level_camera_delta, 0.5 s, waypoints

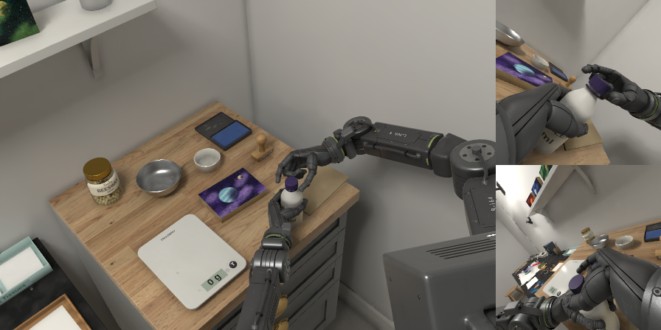R 37 785 733, -48 31 -82, -86 0 50, 29, tips 13 10 104, 13 68 105, 5 37 61, -9 34 54, -18 32 49. L 58 852 745, 76 9 64, 64 1 -77, 24, tips 10 -25 104, 21 -65 107, 2 -58 108, -11 -63 102, -24 -75 92. Camera 923, -5 70 71, 100 8 0

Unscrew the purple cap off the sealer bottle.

R498498503507582491499t500500500i500500500m500500501r500500501l500501501 L500504499500500500485t497458478i498516498m501513496r501508498l501509502
